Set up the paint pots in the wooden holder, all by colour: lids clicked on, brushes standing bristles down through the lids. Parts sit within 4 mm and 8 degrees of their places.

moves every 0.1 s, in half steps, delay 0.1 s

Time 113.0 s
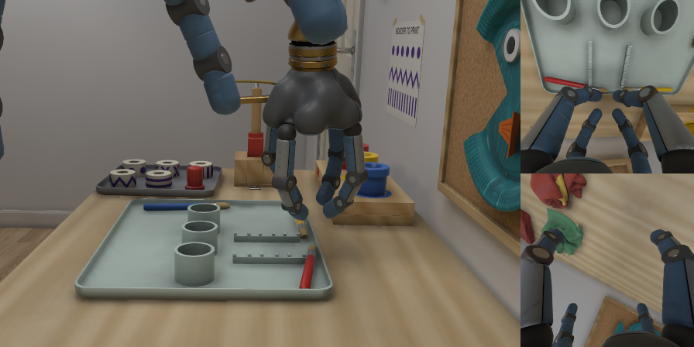C513 R479509324528593476542511590195t500390679i609500679m500609679r391500679e361462313 L517556436505599512426496567036t500528679i528500679m500472679r473500679e411464440

L509500565499570510500e514518539
L508500564497570509500e516516541
L506500565496568507500e516516541
L508498564496568507500e517514539
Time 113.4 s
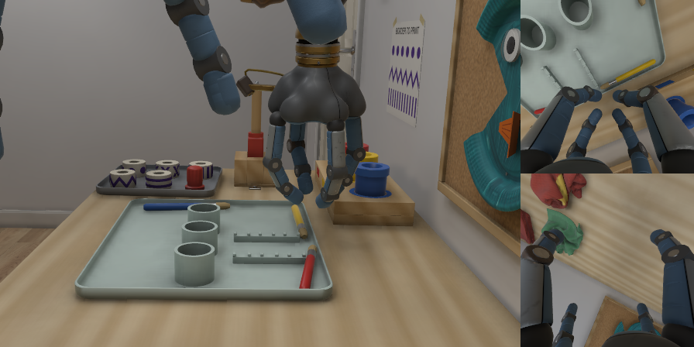C513 R479509324528593476542511590195t500390679i609500679m500609679r391500679e361462313 L519556450503600508472493596036t500528679i528500679m500472679r473500679e413469449

L509498565496570507500e520512539
L509502571496570504500e520510542
L509504573496568504500e520508542
L508508564496568504500e522506538
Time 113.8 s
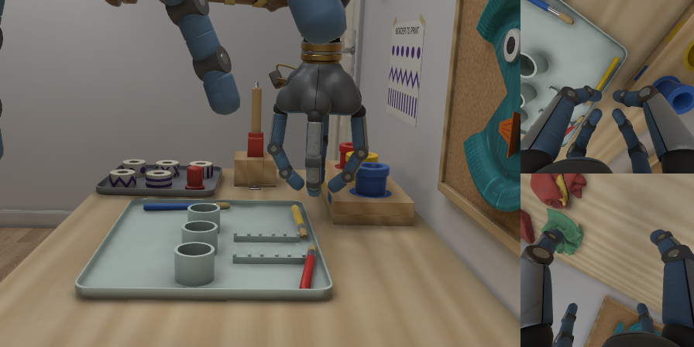C513 R479509324528593476542511590195t500390679i609500679m500609679r391500679e361462313 L521557464501600504525496597036t500528679i528500679m500472679r473500679e416472459

L506514548494562503500e519504532
L503520531496542501500e516500524
L500522520499522499500e511498514
L499514510499510499500e507498504
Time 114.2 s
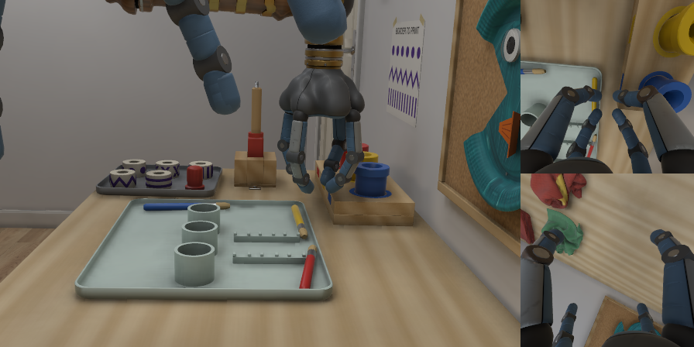C513 R479509324528593476542511590195t500390679i609500679m500609679r391500679e361462313 L522560475499600500564500577036t500528679i528500679m500472679r473500679e419474466

Le507498501
hold
hold
hold
hold
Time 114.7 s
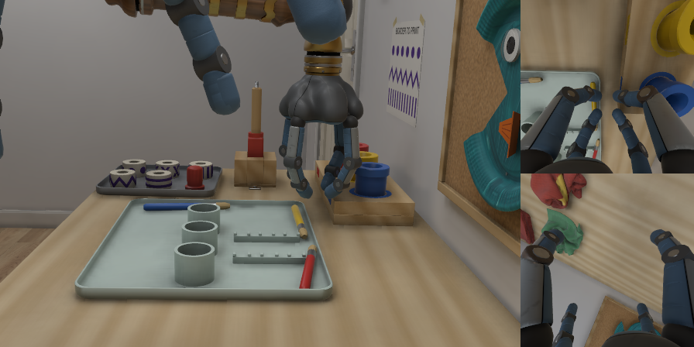C513 R479509324528593476542511590195t500390679i609500679m500609679r391500679e361462313 L522562476500600500567500574036t500528679i528500679m500472679r473500679e420474467

hold
L476506499500502500500
L453516496
L452520498501502499500
L463522497
